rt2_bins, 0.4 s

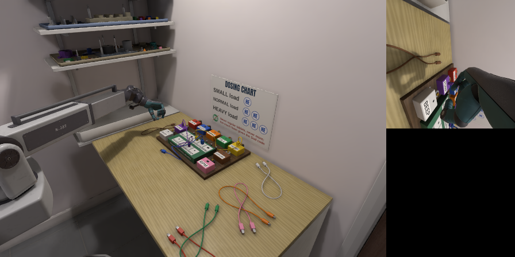R 778 189 118, -1 -69 -72, 99 9 -10, 8, tips 17 29 104, 18 67 106, 7 36 87, -8 31 78, -18 32 70. Base. Camera 127 -765 693, 60 63 -49, 71 -70 -3

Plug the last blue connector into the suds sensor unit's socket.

0 113 104 122 174 124 115 234 128 128 128 128 128 128 128 128 128 128 128 128 128 128 128 128 128 128
